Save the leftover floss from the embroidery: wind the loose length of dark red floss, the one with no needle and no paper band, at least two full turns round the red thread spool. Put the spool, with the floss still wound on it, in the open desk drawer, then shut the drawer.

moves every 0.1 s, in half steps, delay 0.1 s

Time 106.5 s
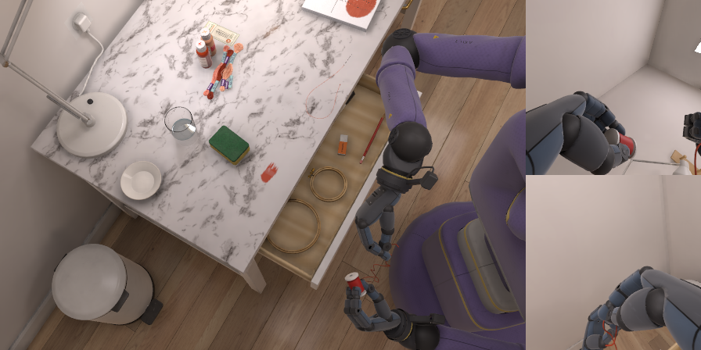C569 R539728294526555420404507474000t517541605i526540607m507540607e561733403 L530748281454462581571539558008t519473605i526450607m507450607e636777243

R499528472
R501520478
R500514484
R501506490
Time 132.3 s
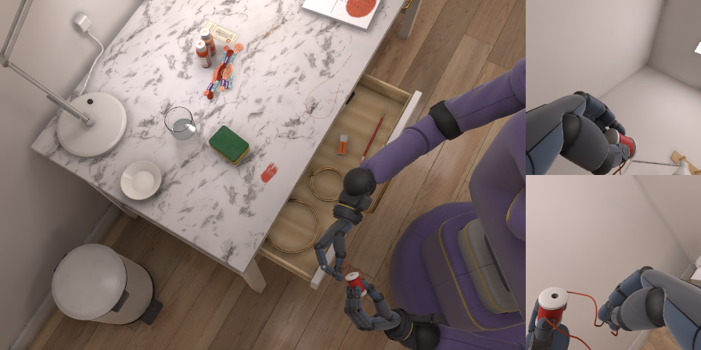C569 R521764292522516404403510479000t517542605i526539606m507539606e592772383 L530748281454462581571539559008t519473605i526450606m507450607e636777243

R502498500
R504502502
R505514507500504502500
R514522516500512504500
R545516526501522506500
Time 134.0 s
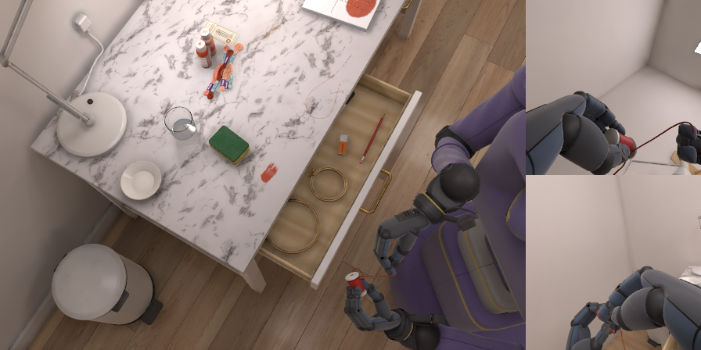C569 R541734289484562423402484508000t517542605i526539606m507539606e583767365 L530748281454462581571539559008t519473605i526450606m507450607e636777243

R447458453527476491500e383396488
R439470456524474487500e403400499
R432484460516472484500e425406505
R428498463508470481500e444418510
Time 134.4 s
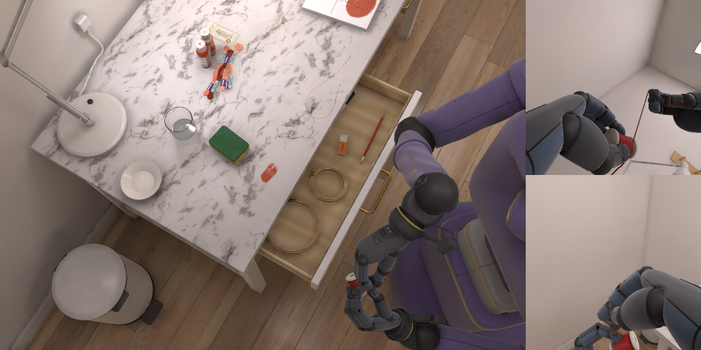C569 R530728279503576435401493488000t517542605i526539606m507539606e562746364 L530748280454462581571539559008t520473605i526450607m507450607e636777243

R427512469501470478500e458432511
R428524477495472475500e473454503
R433538486489476475500e489478489 Lt499484495i500511495
R440550495483480476500 Li500512494m500507497
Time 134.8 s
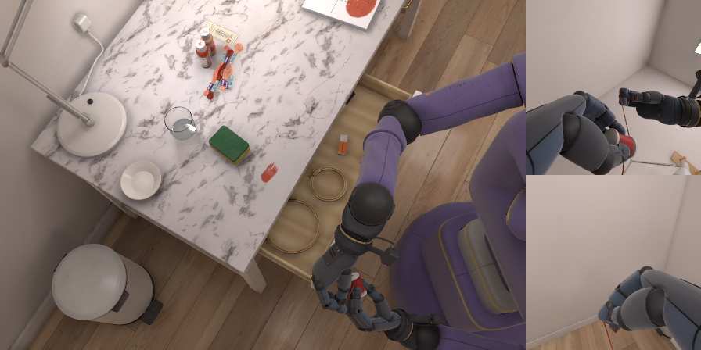C569 R513733273533572438407512464000t517542605i526538606m507539606e556735364 L530748280454462580571539559008t520473605i526450607m507450607e636777243

R449558502477484477500 Lt499487496i500510496m500505498
R460568511473490477500
R473572521470496478500
R489574529470502482500
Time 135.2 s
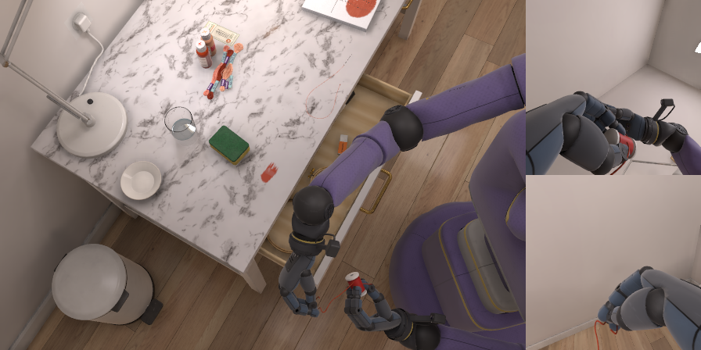C569 R505745274548554431413519454000t517542605i526539606m507539606e559740362 L530748281454462581571539559008t520473605i526450606m507450607e636777243

R502572534469506486500
R517568540469512488500
R529560544469518490500
R543552545470522494500e572578553
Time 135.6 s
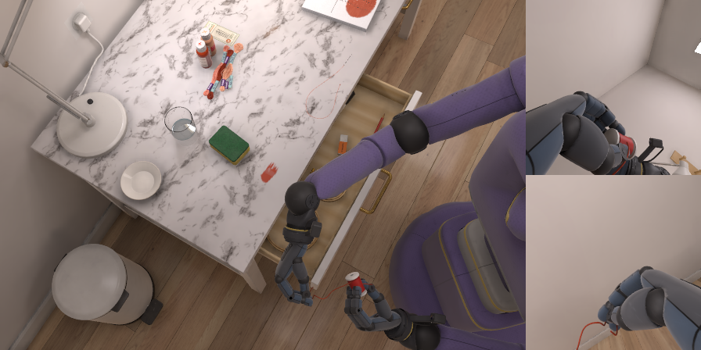C569 R506760281547532418412517456000t517542605i526539606m507539606e570756369 L530748281454462581571539559008t520473605i526450607m507450607e636777243

R553542545476526497500
R563530544480530502500
R569514543485534504500
R576500539491534507500
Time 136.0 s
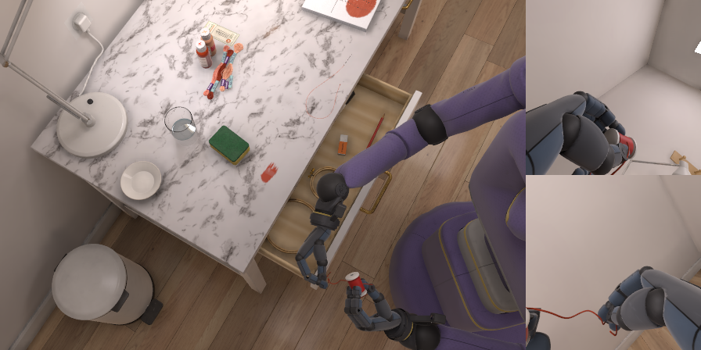C569 R516768291528518406404511473000t517542605i526539606m507539606e590771382 L530748281454462581571539558008t520473605i526450606m507450607e636777243

R577484531497534512500
R574470523505532513500
R571458516510530513500e600528476
R565448510516528514500e578516471
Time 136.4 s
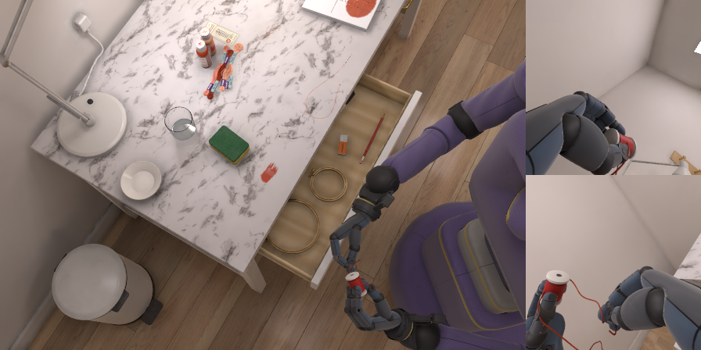C569 R531765297503520402400504498000t517542605i526538606m507539606e613779382 L530748281454462581571539559008t520473605i526450607m507450607e636777243

R558440503522524515500e550510470
R547430494526520515500e512504467
R536426486531516514500e470498468
R523422479535508510500e419488470
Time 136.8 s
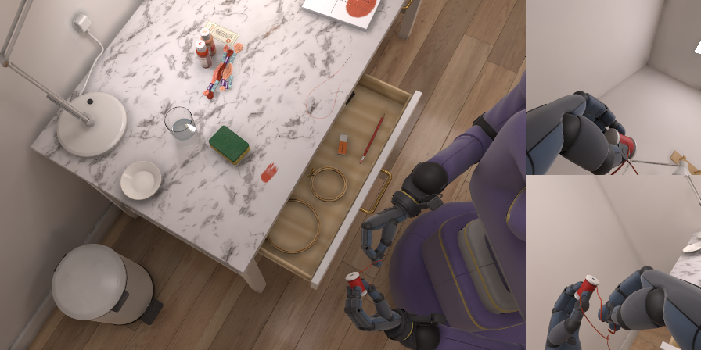C569 R542752297484536408401492514000t517543605i526538606m507538606e618780376 L530748281454462581571539559008t520473605i526450607m507450607e636777243

R510424471537502506500e379474467
R494428463536496504500e351452466
R483432460536490502500e343430467
R471440456534484498500e348410472
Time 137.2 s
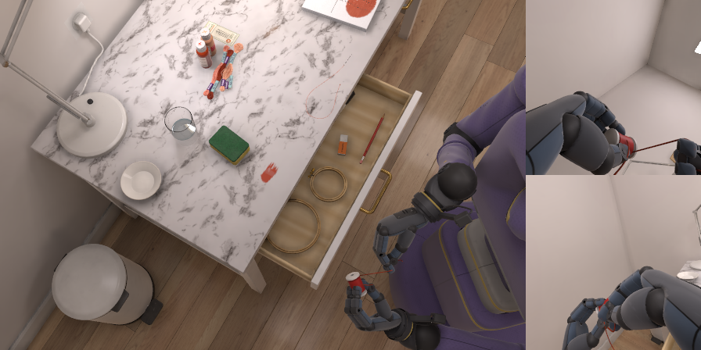C569 R542737290482558420402484511000t517543605i526539606m507539606e589771368 L530748281454462581571539559008t520473605i526450606m507450607e636777243

R459448455531480494500e366398478
R447460453527476489500e389396489 Lt499485496m500506498
R439472456522474486500e410398497 Lt499483495i500512495
R432486462514472482500e431408506 Lt499482494i500513494m500507497
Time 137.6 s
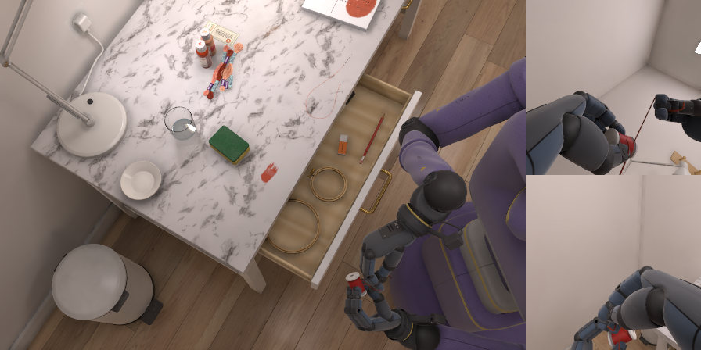C569 R533729281498574433401490492000t517543605i526538606m507539606e564749365 L530748280454462580571539559008t520473605i526450607m507450607e636777243

R430498465509470479500e446420510 Lt499481493i500514493m500508497
R429514471501470478500e463434510 Lt499481493
R430526480493472477500e478458499
R437540490487476476500
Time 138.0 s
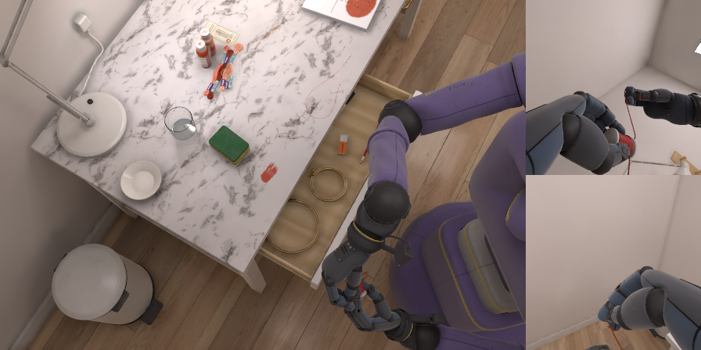C569 R518730274524575439405506470000t517543605i526538606m507539606e556735367 L530748281454462581571539559007t520473605i526450607m507450607e636777243

R444552497483480476500 Lt499487496i500510496m500506498
R455564505479486475500 Lt499486495i500511495
R466568512475490477500 Lt499486496i500510496
R479570522470496480500
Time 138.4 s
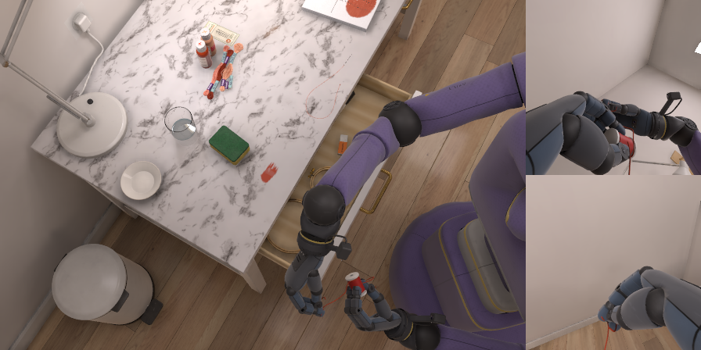C569 R507742273545560434412518456000t517543605i526538606m507539606e558738364 L530748281454462581571539559008t520473605i526450607m507450607e636777243

R492568529468502482500
R506568535468508484500
R518562538467512488500
R531554540469518492500
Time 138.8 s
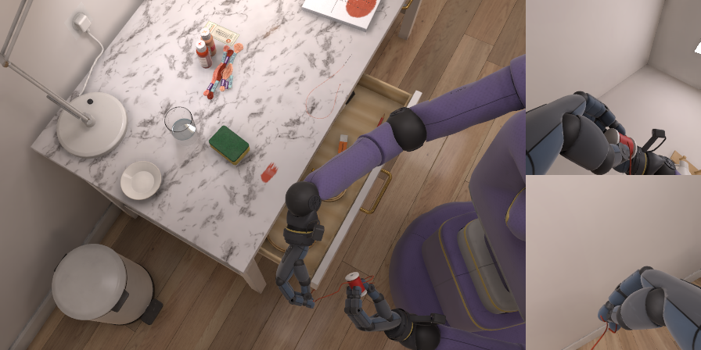C569 R506756279549537421413518454000t517543605i526538606m507539606e566752368 L530748281454462581571539559008t520473606i526450607m507450607e636777243

R543546543472524495500
R553534543476528499500
R556522539482528502500
R551510530488524503500
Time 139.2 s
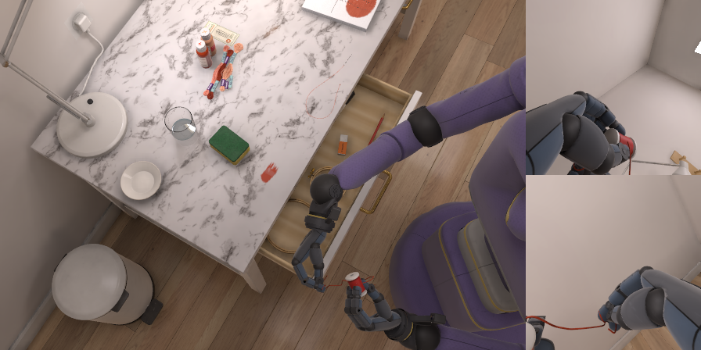C569 R514766289533520408406512468000t517543605i526538606m507539606e585768379 L530748281454462581571539558008t520473606i526450607m507450607e636777243

R538502521492518503500
R521498509496510502500
hold
hold
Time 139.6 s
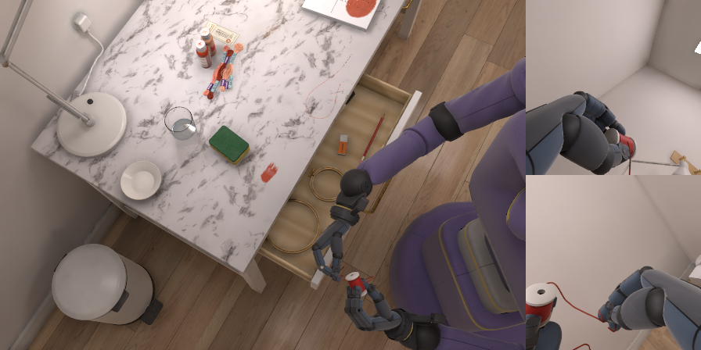C569 R520767292522516404403510479000t517543605i526538606m507539606e593772382 L530748281454462581571539559008t520473606i526450607m507450607e636777243

hold
hold
hold
hold
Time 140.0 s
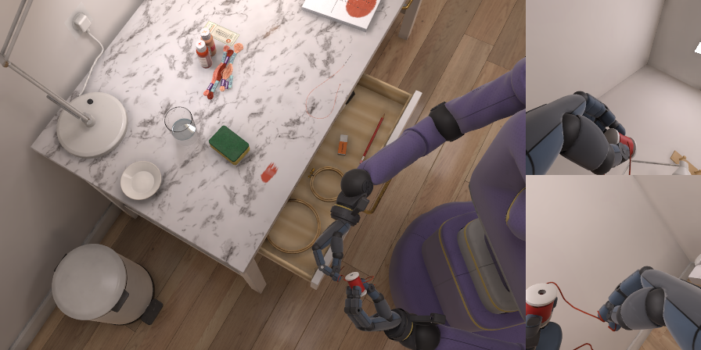C569 R520767292522516404403510479000t517543605i526538606m507539606e593772382 L530748281454462581571539559008t520473606i526450607m507450607e636777243

hold
hold
hold
hold
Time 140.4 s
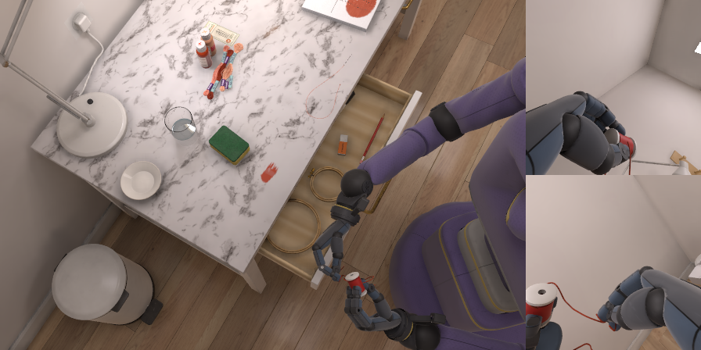C569 R520767292522516404403510479000t517543605i526538606m507539606e593772382 L530748281454462581571539559008t520473606i526450607m507450607e636777243

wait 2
Rt505530480i500480484m500490493
Rt502511493i500495494m500502498
Rt500486501i500514500m500512501
Rt500478502i500519501m500516501
Rt499473502i500521501m500516501
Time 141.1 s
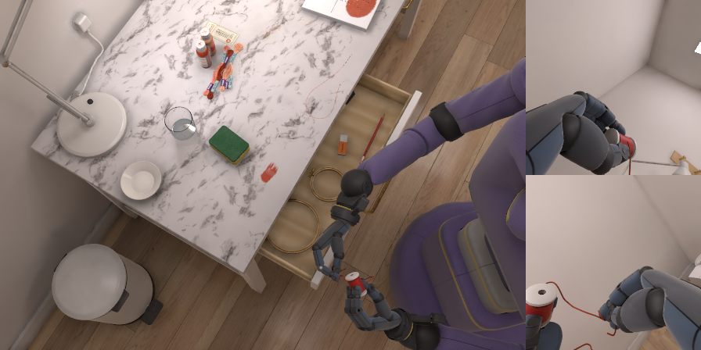C569 R520767292522516404403510479000t517544602i526543604m507543604e592772382 L530748281454462581571539559008t520473606i526450607m507450607e636777243

Rt500469503i500523502m500519502
Rt500465504i500525503m500523503
Rt500489501i500507501m500507501
Rt500502501i500498501m500498501
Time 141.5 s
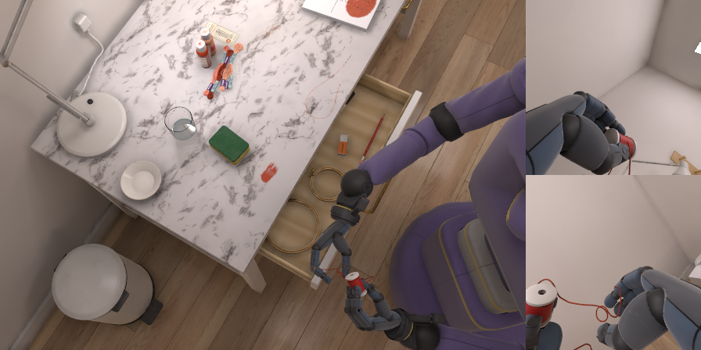C569 R520767292522516404403510479035t517514605i526565606m507565606e592772382 L530748281454462581571539559008t520473606i526450607m507450607e636777243

Rt500507501
Rt500506500i500496500m500496500
hold
R498496504t499500500i500501500m500501500
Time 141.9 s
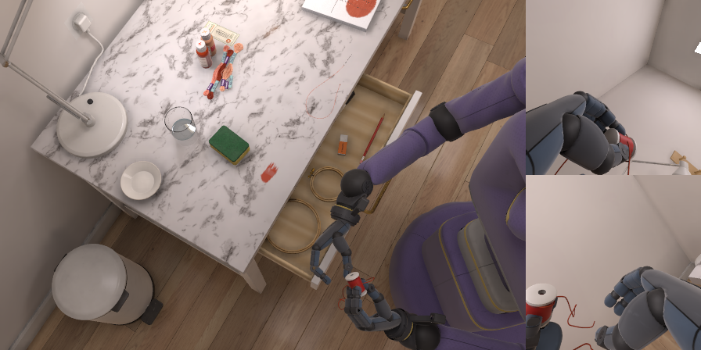C569 R520767292522516404403510479025t517520606i526560607m507560607e592772382 L530748281454462581571539559008t520473606i526450607m507450607e636777243

R491496509t500499500
R482490516t500494500i500507500m500507500
R473484523t500494500i500506500m500506500
R473478527
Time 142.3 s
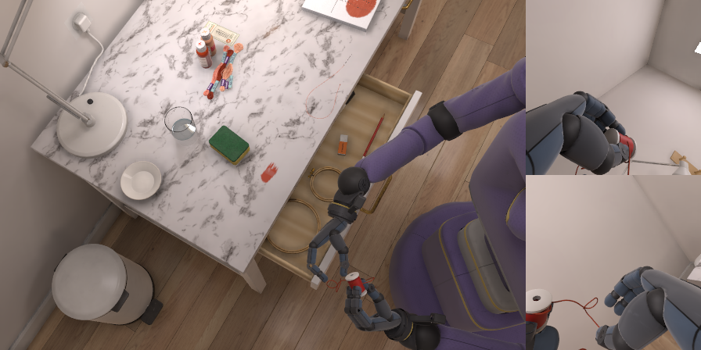C569 R517765295522516404403510479031t517517606i526564607m507564607e590771383 L530748281454462581571539559008t520473606i526450607m507450607e636777243

R479476524
R486474518
R490478515
R495484511
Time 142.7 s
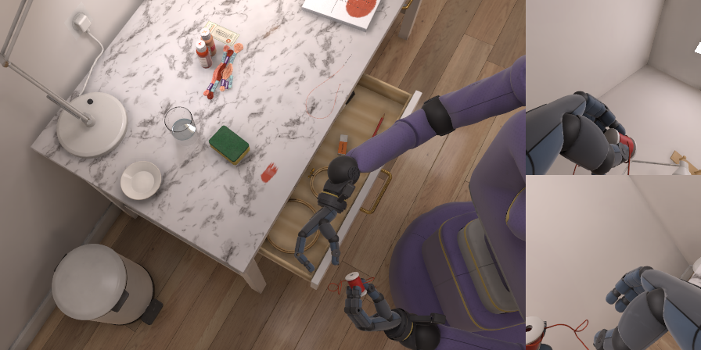C569 R512761299522515404403510479037t517514606i526567607m507567607e587769385 L530748281454462581571539559008t520473606i526450607m507450607e636777243

hold
hold
hold
hold
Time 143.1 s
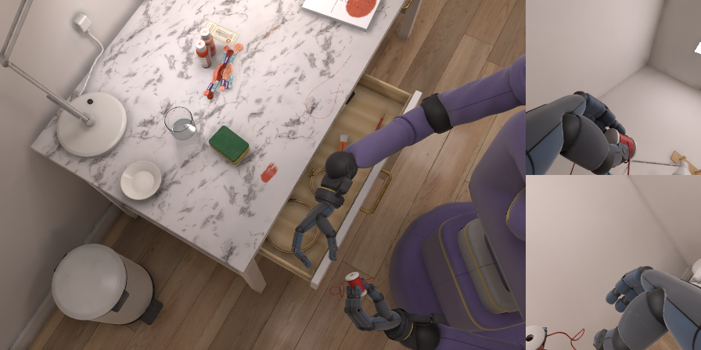C569 R512760301522516404403510479037t517514606i526567607m507567607e586768385 L530748281454462581571539559008t520473606i526450607m507450607e636777243

hold
hold
hold
hold
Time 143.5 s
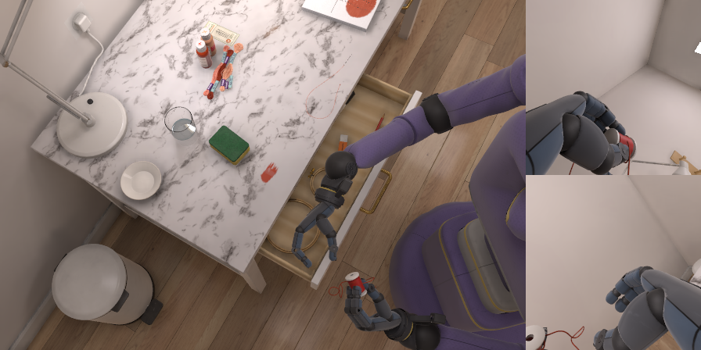C569 R512760300522515404403510479037t517514606i526567607m507567607e586768385 L530748281454462581571539559008t520473606i526450607m507450607e636777243

R508482499506494501500t500496500i500503500m500503500
R517466496512490501500
R521454494516486502500i500503500m500503500
R523450495516482500500
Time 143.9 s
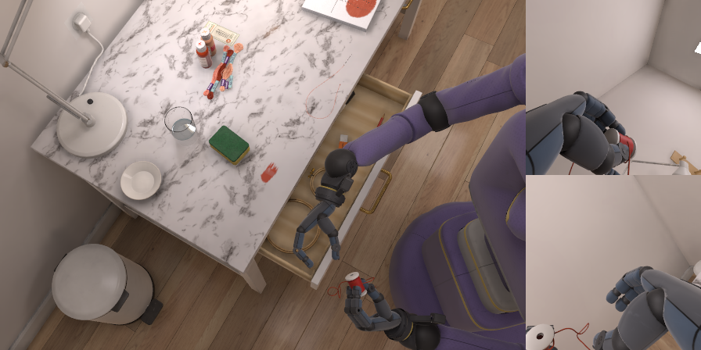C569 R514756300527521406404511475042t516511606i526569607m507569607e583766387 L530748281454462581571539559008t520473606i526450607m507450607e636777243

R523448495516482500500
R523450495518482502500
R521454496516484502500
R518462498514486502500
